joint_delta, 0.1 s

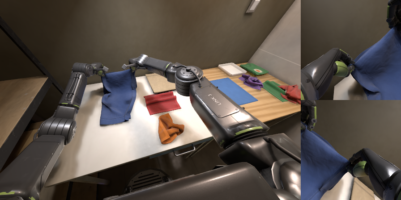R joints 88 3 -103 33 -110 25 -145, 783 -31 967, 36 10 -93, 90 25 37, 0, tips 21 44 122, 22 60 126, 4 53 124, -13 51 122, -27 53 110. L joints 61 11 -25 53 21 -50 8, 771 181 967, 36 -4 -93, -92 11 -37, 0, tips 16 -45 122, 24 -59 126, 4 -57 125, -13 -51 122, -28 -53 109. Torso joints 416. Base. Head -12 48. Camera 103 -16 1383, 65 -14 -75, -22 -98 0

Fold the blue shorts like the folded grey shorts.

R503506496514489502517500t497521489i498482492m501495498r500500500l500500500 L495499507510495494499500t502479490i497518493m501509496r500500500l500500500 B500500500
